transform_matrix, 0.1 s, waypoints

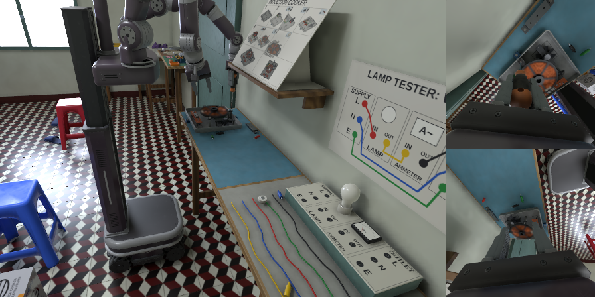R 311 -227 269, 30 33 -90, -95 18 -25, 48. L 553 54 216, 0 1 -100, -83 -56 0, 33. Base. Camera 40 -1300 603, 29 82 -49, 95 -31 5
right matrix: -0.082 -0.951 0.299 0.311 -0.928 0.183 0.325 -0.227 -0.364 -0.250 -0.897 0.269; gripper: 0.048
left matrix: 0.565 -0.825 -0.004 0.553 -0.825 -0.565 0.009 0.054 -0.010 -0.002 -1.000 0.216; gripper: 0.033
base: 0.000 0.000 0.000

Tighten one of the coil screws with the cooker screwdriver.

right matrix: -0.090 -0.951 0.294 0.310 -0.932 0.185 0.311 -0.227 -0.350 -0.246 -0.904 0.269
left matrix: 0.270 -0.963 -0.005 0.553 -0.963 -0.270 0.011 0.054 -0.012 0.002 -1.000 0.209; gripper: 0.023
base: 0.000 0.001 0.000
